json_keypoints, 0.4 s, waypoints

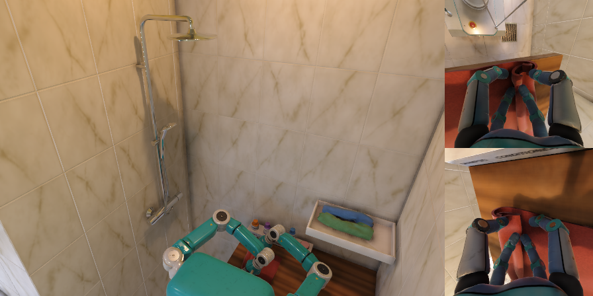R 488 3 29, 0 47 -88, -71 -63 -33, 31, tips 0 -31 123, 31 0 124, 0 13 126, -7 0 123. L 308 -1 26, 0 45 -89, -70 63 32, 35, tips 0 31 123, 31 0 123, 0 -17 126, -8 0 123. Base. Camera -615 -357 1357, 77 42 -49, 47 -88 0
{"right": {"points": [488.1, -52.8, 134.8, 506.4, 19.3, 37.3, 470.4, -12.7, 20.3], "thumb": [0.0, -31.1, 123.4], "index": [31.0, 0.0, 123.9], "middle": [0.0, 13.3, 125.6], "ring": [-6.6, 0.0, 122.9]}, "left": {"points": [308.0, -55.1, 133.0, 289.2, 16.6, 34.7, 327.7, -18.1, 17.3], "thumb": [0.0, 31.0, 122.8], "index": [31.4, 0.0, 122.9], "middle": [0.0, -17.2, 126.3], "ring": [-7.7, 0.0, 123.4]}, "base": [0.0, 0.0, 0.000]}

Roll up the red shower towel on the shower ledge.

{"right": {"points": [488.6, -52.4, 140.7, 523.8, 26.7, 44.0, 453.9, -37.9, 16.5], "thumb": [0.0, -45.1, 123.4], "index": [44.9, 0.0, 123.7], "middle": [0.0, 52.0, 119.6], "ring": [-54.6, 0.0, 120.0]}, "left": {"points": [307.3, -53.3, 138.7, 271.1, 25.1, 40.8, 343.3, -42.6, 13.7], "thumb": [0.0, 46.2, 122.8], "index": [45.4, 0.0, 122.8], "middle": [0.0, -55.0, 117.5], "ring": [-60.0, 0.0, 116.2]}}
